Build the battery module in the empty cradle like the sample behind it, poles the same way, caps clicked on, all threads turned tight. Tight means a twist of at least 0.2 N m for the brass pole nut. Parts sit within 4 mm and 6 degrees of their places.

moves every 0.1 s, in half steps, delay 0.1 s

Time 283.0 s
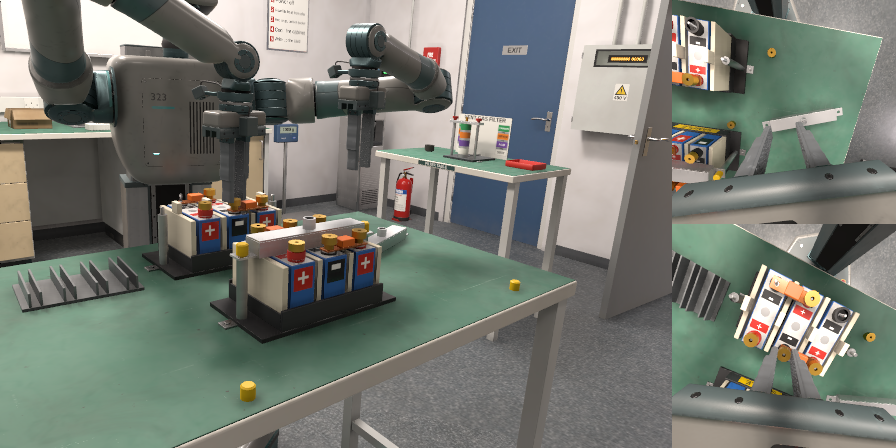C515 R452561513499600501555500584023e384457478 L516547546500600501554499584044e563502611

R498498501500504500500
R498498501500516500500
R498498501500520500500
hold
hold
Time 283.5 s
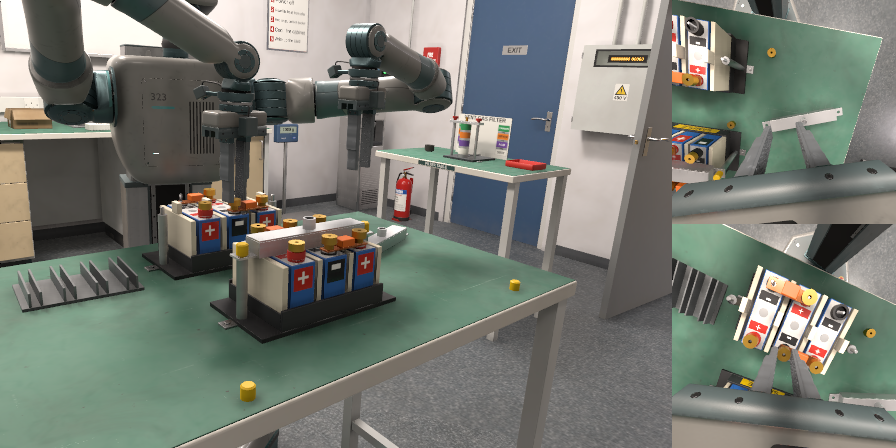C515 R452561513498600501560500580023e384456478 L516547546500600501554499584044e563502611

hold
R498498501499504498511
hold
hold
hold
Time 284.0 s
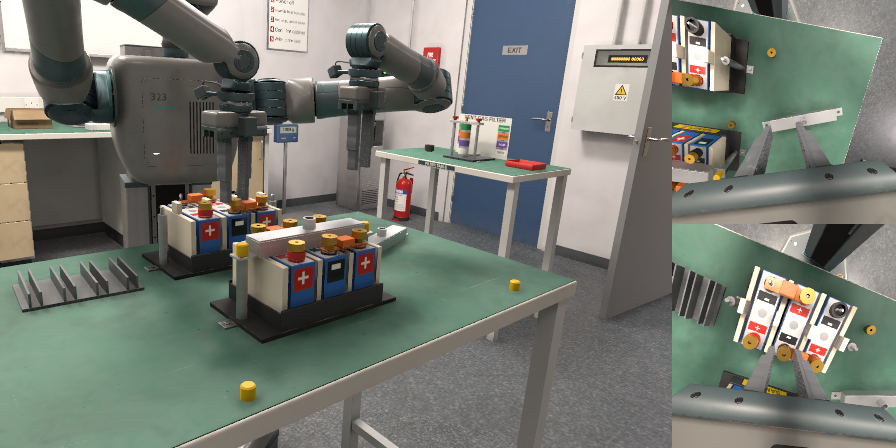C515 R452561513499600501562500579034e384456478 L516547546500600501554499584044e563502611

hold
hold
R494484495500496500500
R490470486500488500500
R477462465500468500500
R464466442500446500510
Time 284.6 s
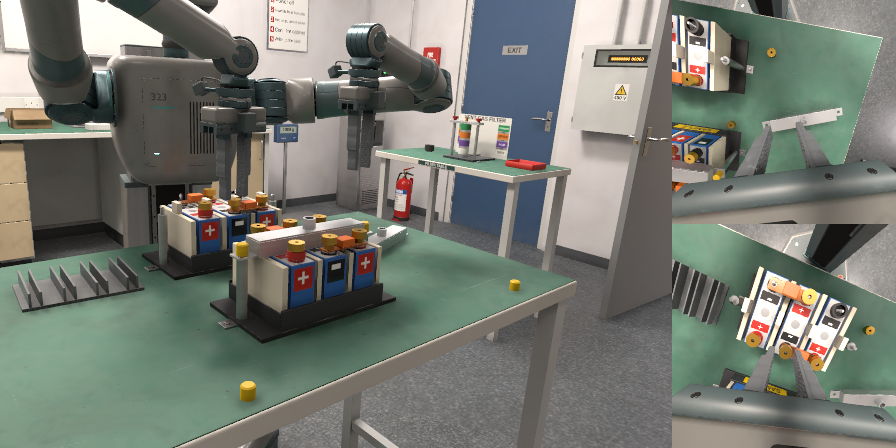C515 R452558511499600501559500581034e383455478 L516547546500600501554499584044e563502611

R453472422500428500500
R447476409500418500500e417542452
R446480404500414500500e413544455
R446482404500412500500
R446484404500412500500
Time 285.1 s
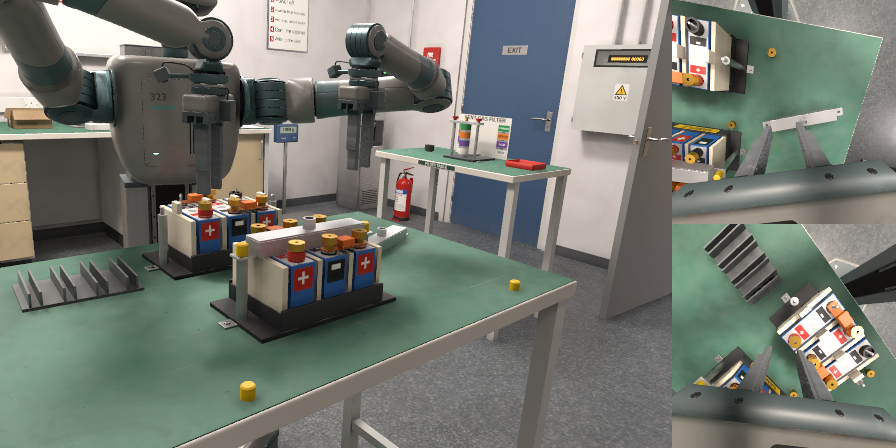C515 R442553494499600500510500599044e367462469 L515547546500600501554499584044e563502611

R443486402498412501500
R443486402498410499500
R443486402498410499500e427542480
R444484404500410500500e430540484
R446484404500412500500e438538488
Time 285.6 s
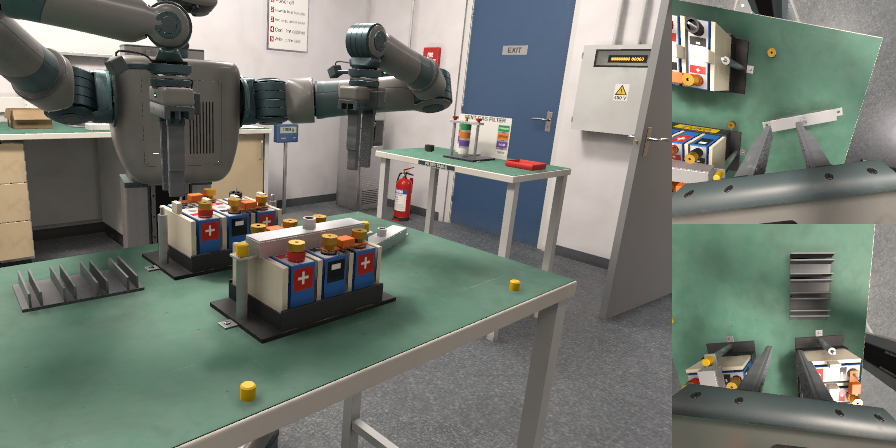C515 R431550474500600500448500586044e349472463 L515547546500600501554499584044e563502611

R446484404500412500500e442540488
R447486407500414500500e450536492
R452486418498426501500
R462490438498440501500
R476492463498464501500
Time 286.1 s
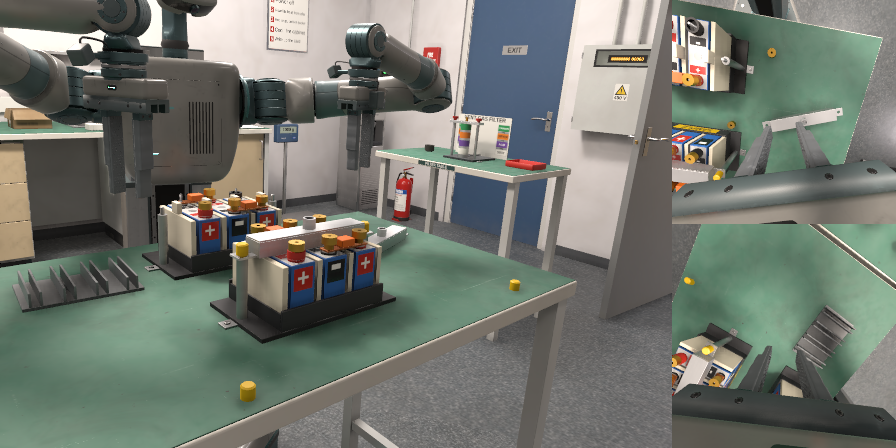C515 R421547455500600500409500542044e336479461 L515547546500600501554499584044e563502611

hold
R496498495
hold
hold
hold
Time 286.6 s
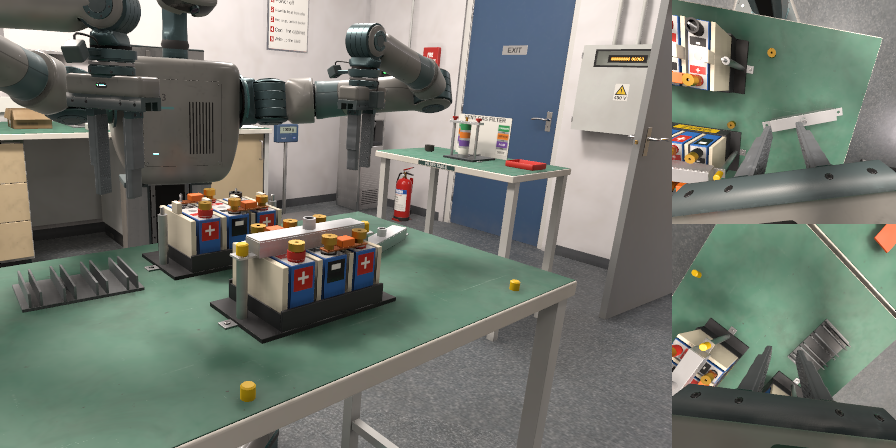C515 R419546451500600500405500531044e334481460 L515547546500600501554499584044e563502611

hold
L492510488500484500500
L484524474500464500500
L476542455500442500500
L469552440500426500500
L465560433500416500500e492510425
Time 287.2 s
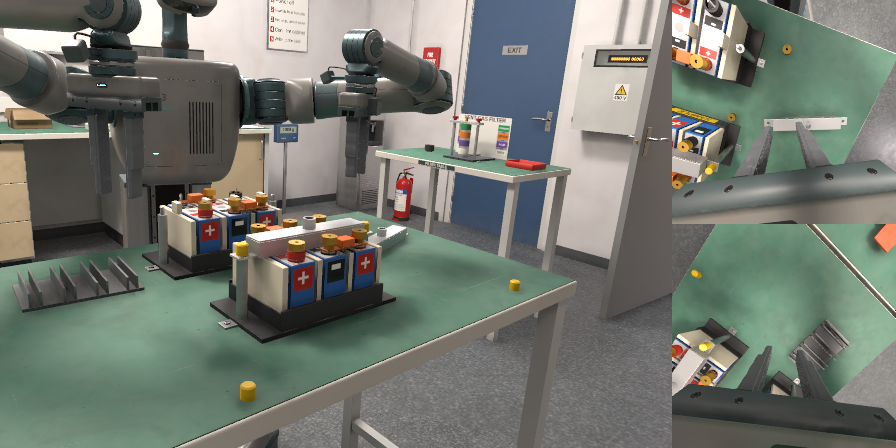C515 R419546451500600500405500531044e334481460 L513551541500600501535499594044e563503607

L464560429498412499500
L465562431498410499500
L463562432498410499500
L465562431498410501500
L464562429498410501500
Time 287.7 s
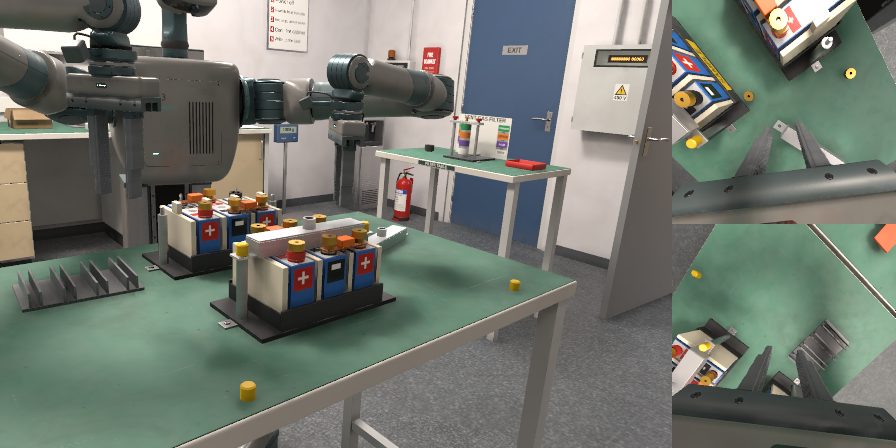C515 R419546451500600500405500531044e334481460 L506564527500600501472499596044e561506592

L464562429498410501500e477520423
L465562431498412499500
L465560431498412499500
L466558435498414499500
L471550444498426501500
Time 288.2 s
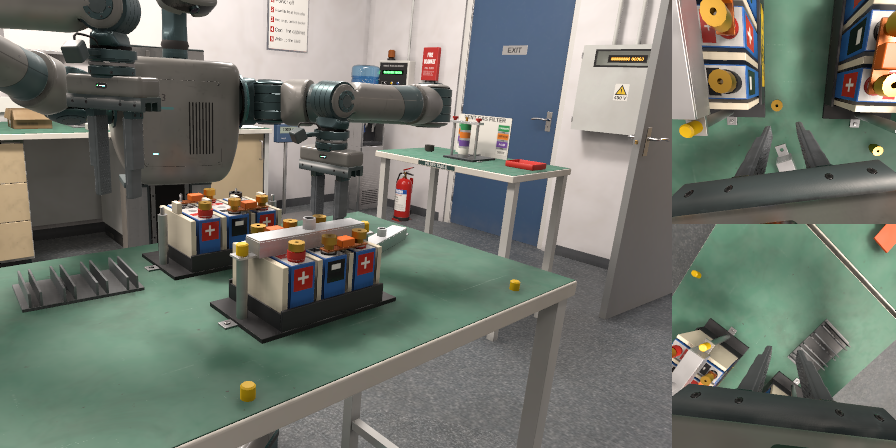C515 R419546451500600500405500531044e334481461 L499578512500600501420500560044e556511576

R499498502 L478540454498442501500
L486524473498464501500
hold
hold
R499498502500498500500
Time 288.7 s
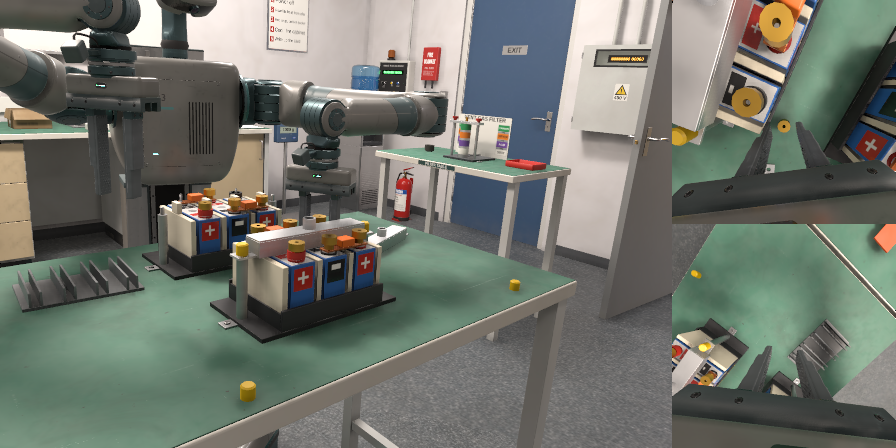C515 R419546451500600500405500531044e334481461 L495584504500600500405500530044e553515567

hold
hold
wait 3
L501498504
hold
hold
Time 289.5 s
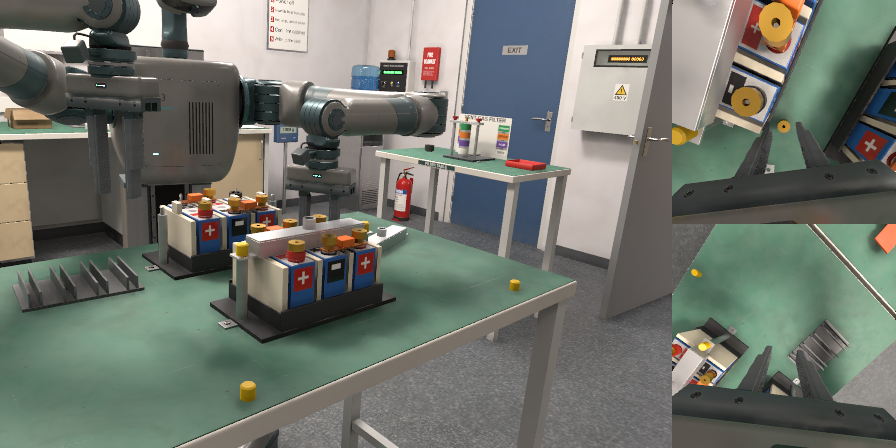C515 R419546451500600500405500530044e334481460 L495584504500600500405500531044e553515567

hold
hold
L498512501
L498526501
L498532501
L498526501
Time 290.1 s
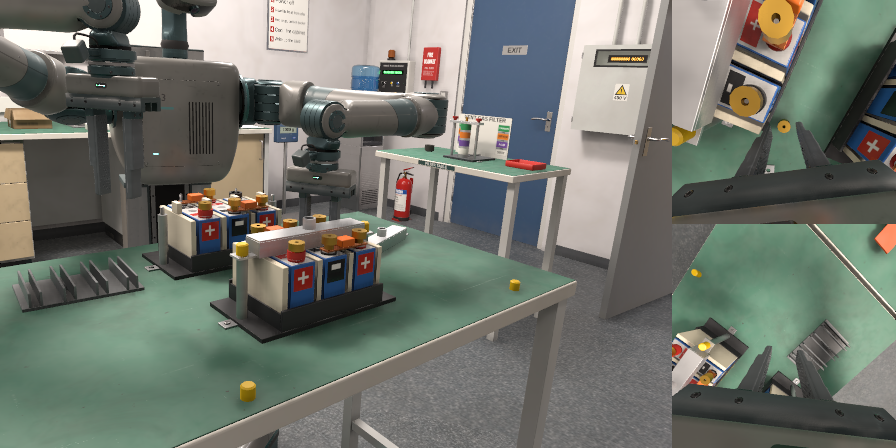C515 R419546451500600500405500530044e334481460 L495586504500600500405500531044e553516567

L499516502
hold
hold
hold
L501498502500500500465
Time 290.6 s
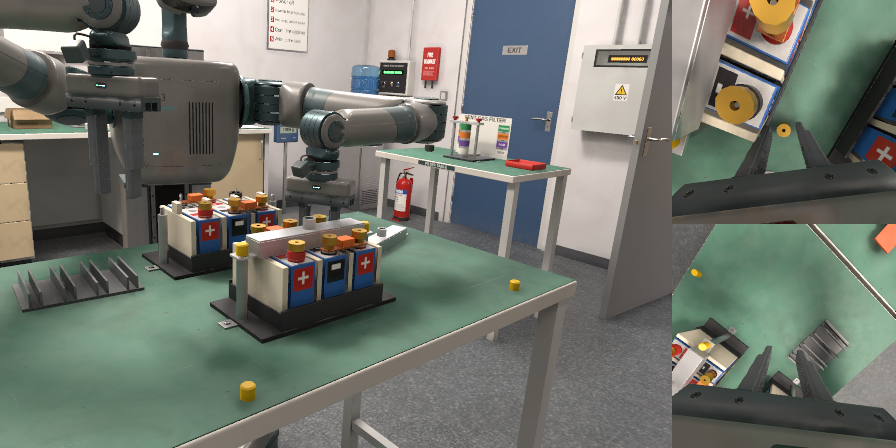C515 R419546451500600500405500530044e334481460 L495590504500600500405500531044e553519567

hold
L500500500
L498500501
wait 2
L493478504499496498500
L485454507499494498500
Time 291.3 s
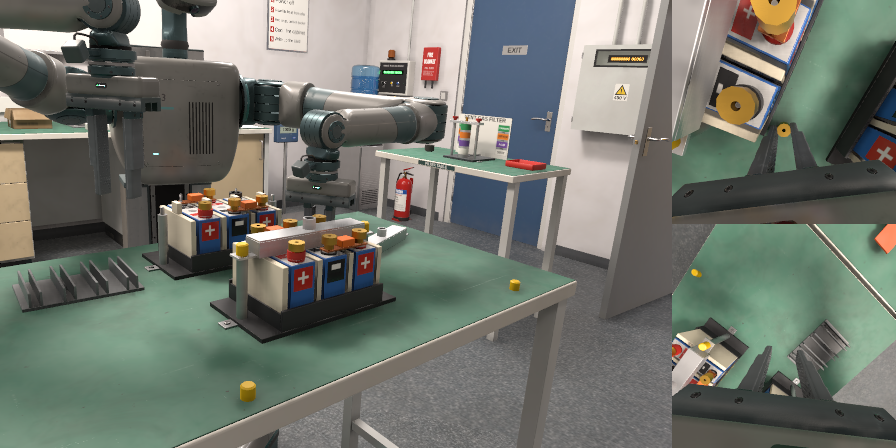C515 R419546451500600500405500530044e334481460 L495590504500600500405500531023e553519567

L466418510500486500500e490452482
L444394515500478500500e483434472
L429380520500472500500
L421384522500468500500
L413390524501466502500
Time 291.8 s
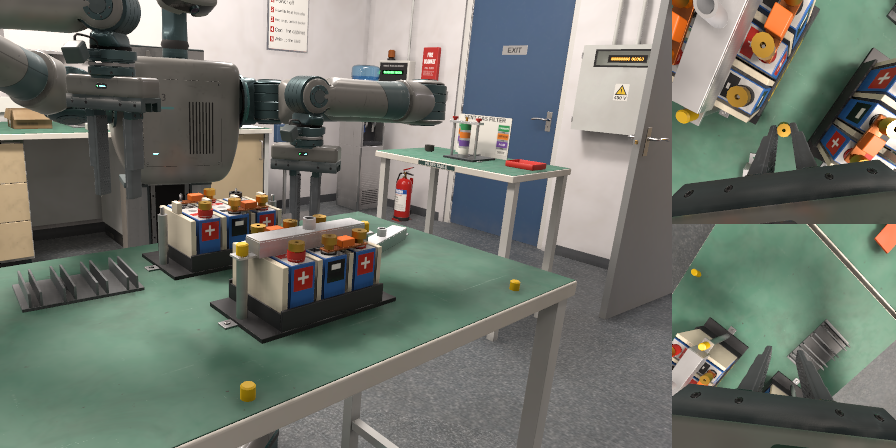C515 R419547451500600500405500530044e334481460 L486572507501600500402501518023e550509563

L406400527502462501500
L394410528502456499500
L382420532502452499500
L373430534500448500500
L369440536501446502500
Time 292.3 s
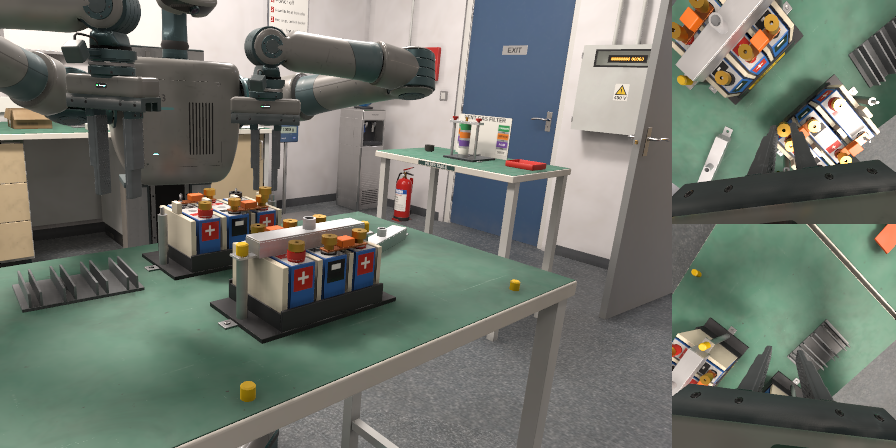C515 R419547451500600500405500530044e334481461 L465553512501600500401501487023e541493552

L369454536501446502500
L371468535501446502500e409430440
L381488534501450502500
L392506531501456502500
L402528528501460502500
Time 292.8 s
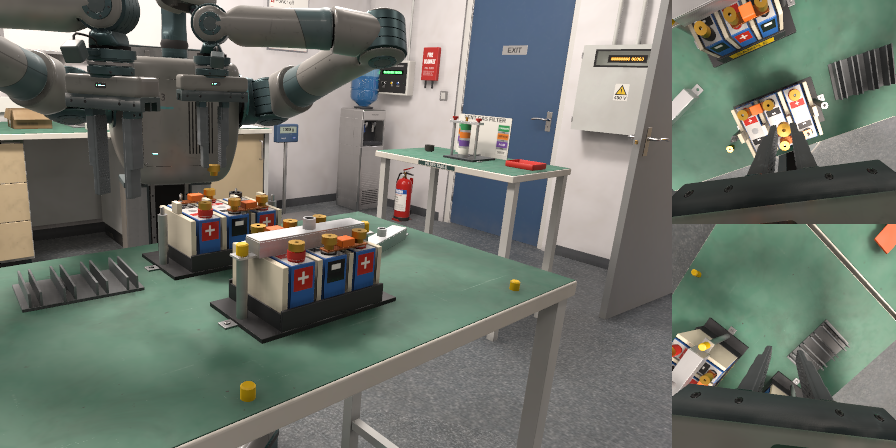C515 R418546451500600500405500530044e334481460 L438545519501600500413501451023e522478539

L409542525500462500500
L429548521500470500500
L452542515498480501500
L478528509499490502500
L492512507
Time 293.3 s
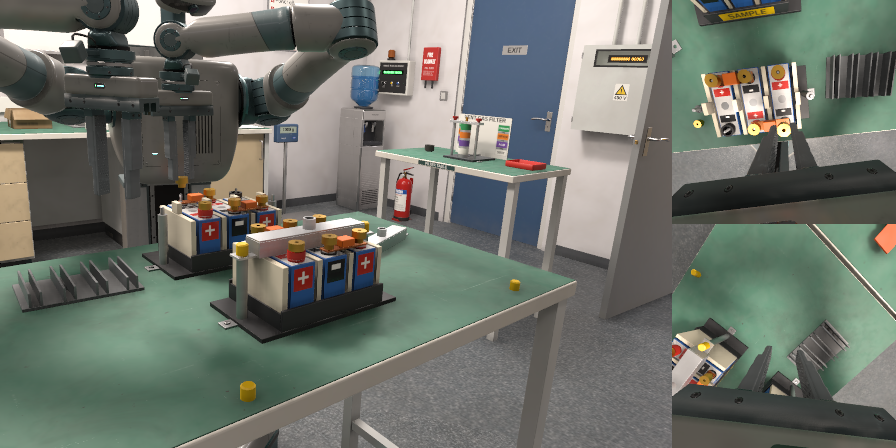C515 R418547451500600500405500530044e334481460 L422554523501600501425501433023e506475529

hold
hold
hold
hold
L501500502
